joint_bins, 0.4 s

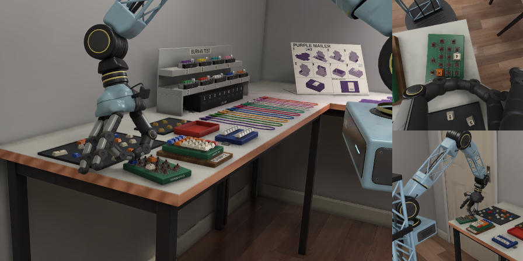R joints 22 45 22 102 -6 56 -58, 638 -14 27, -33 19 -92, 51 86 0, 0, tips 0 -11 157, 30 116 164, 0 7 159, -30 114 165. Torso joints 454. Camera 286 900 340, 21 -95 -24, -97 -23 4

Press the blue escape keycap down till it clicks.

128 129 128 128 128 128 128 0 128 130 127 128 120 133 128 125 126 128 120 133 128
